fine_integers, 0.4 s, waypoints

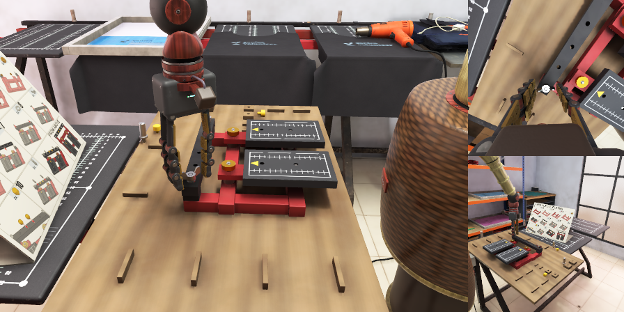R 570 175 99, 0 0 -100, -73 -68 0, 49. Camera 370 729 461, 18 -85 -50, -98 -21 -1
57024,17528,9902,28807,-12510,4,4856

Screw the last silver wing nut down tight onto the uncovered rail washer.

57110,17557,9904,31284,2651,-9,4858
